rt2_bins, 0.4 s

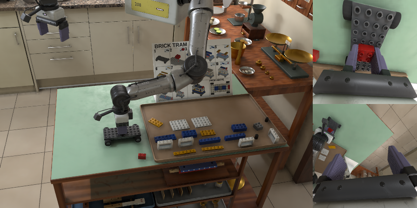R 593 -140 437, 0 0 -100, 0 -100 0, 94. L 565 136 52, 0 1 -100, -77 -64 -1, 30. Base. Camera 1385 711 958, -71 -36 -61, -47 88 4

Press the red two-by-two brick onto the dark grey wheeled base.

0 128 128 128 128 128 128 0 128 128 128 128 127 128 129 128 128 128
